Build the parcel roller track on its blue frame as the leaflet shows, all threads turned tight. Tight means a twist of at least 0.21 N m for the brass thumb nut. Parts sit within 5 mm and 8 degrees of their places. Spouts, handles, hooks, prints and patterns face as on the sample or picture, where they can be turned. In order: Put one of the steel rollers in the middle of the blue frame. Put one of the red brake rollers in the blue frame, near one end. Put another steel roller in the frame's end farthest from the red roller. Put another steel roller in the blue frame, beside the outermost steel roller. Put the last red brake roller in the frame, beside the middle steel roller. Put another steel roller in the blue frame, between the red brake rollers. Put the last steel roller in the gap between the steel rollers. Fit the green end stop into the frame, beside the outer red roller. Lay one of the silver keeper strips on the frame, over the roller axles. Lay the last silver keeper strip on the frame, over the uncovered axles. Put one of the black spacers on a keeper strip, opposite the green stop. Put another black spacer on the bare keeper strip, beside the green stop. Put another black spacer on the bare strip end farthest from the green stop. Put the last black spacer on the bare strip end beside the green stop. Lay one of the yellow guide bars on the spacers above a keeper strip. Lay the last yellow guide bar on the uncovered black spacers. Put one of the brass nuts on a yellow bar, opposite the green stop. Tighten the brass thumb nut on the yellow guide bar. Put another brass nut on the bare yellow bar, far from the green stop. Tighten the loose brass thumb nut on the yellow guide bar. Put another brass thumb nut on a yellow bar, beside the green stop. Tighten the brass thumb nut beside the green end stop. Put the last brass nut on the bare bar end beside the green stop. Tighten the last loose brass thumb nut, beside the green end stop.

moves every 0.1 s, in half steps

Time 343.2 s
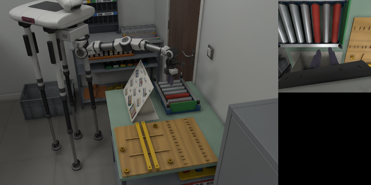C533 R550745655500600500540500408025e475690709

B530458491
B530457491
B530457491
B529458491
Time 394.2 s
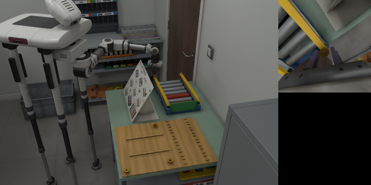C533 R527767726499600500401499513040e437701733

R500500500500388500500
R500500500500388500500
R500500500500388500500e502494499
R502500499500388500500
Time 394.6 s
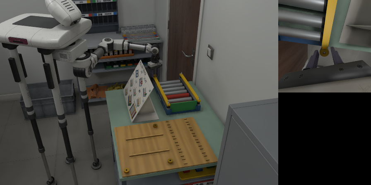C533 R527768726500600500422500438040e437700732

R500500500500388500500e504488498
R500500500500388500500
R501500502500388500500e501484497
R500500500500388500500
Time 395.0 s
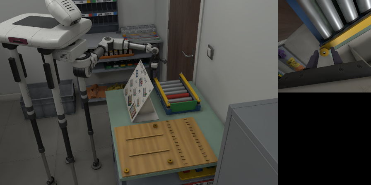C533 R528768726500600500490500401040e437697732

R501500502500388500500
R500500500500388500500e504492498
R500500500500388500500e503484496
R500500500500388500500
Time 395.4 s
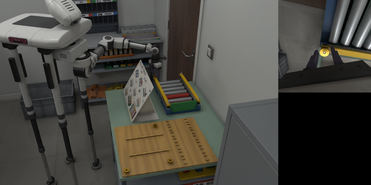C533 R528768727500600501556501417040e438695732

R498500501500388500500e501486497
R499500503500388500500
R500500500500388500500e503486496
R500500500500388500500
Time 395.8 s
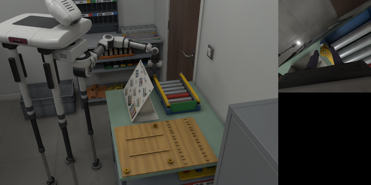C533 R528768727500600501598500483040e438693731

R500500500500388500500e502480495
R500500500499388498500
R500500500500388500500
R498500501500394500500e500484496
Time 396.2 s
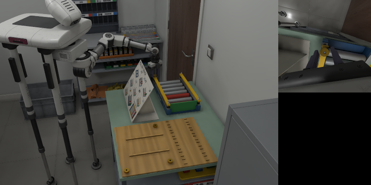C533 R528768727500600501581500558040e439690730

R500498500500432500500
R500498500500472500500
hold
R500502500500500500477
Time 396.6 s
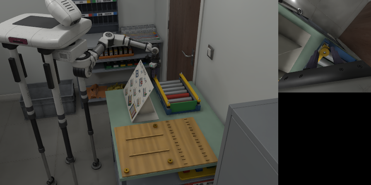C533 R527767727499600501551500586040e439688730

hold
R500500500
hold
hold
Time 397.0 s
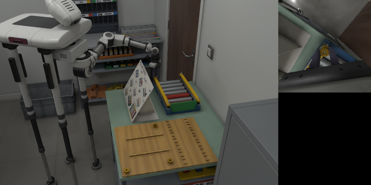C533 R527768727500600501551500586027e439688730

hold
R500500500500508500490
R500500500500546500490
R500500500500586500500e497510504
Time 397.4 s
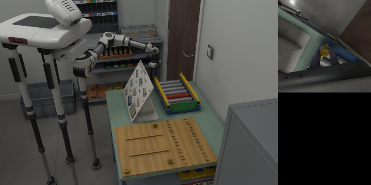C533 R527768727500600501562500579027e439689730

R502500499500608500500
R502500499500612500500e497514504
R502500499500612500500
R502500499500612500500e497514504
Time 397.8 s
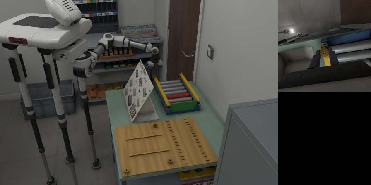C533 R528768727500600501599500513027e438692731

R502500499500614500500
R501500497500614500500e497514504
R501500497500612500500e501510502
R501500497500612500500
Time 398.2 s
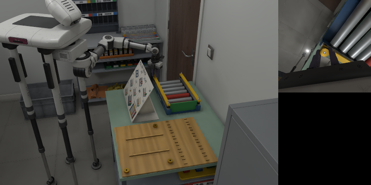C533 R528768727500600501584501445027e438695731

R499500498498614501500e501512502
R499500498498614501500
R499500498500614500500e501510502
R499500498500612500500
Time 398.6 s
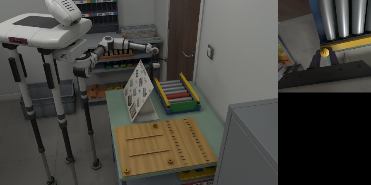C533 R528768727500600501509501400027e438697732

R499500498500612500500e503506501
R499500498500614500500
R499500498500614500500e498504501
R499500498500612500500
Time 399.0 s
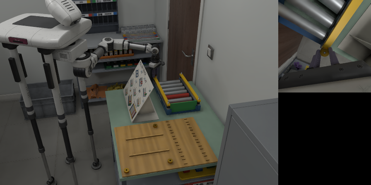C533 R528768727500600501434500425027e437699732

R499500498500612500500
R499500498500614500500e503508501
R499500498500614500500
R499500498500614500500e498504501
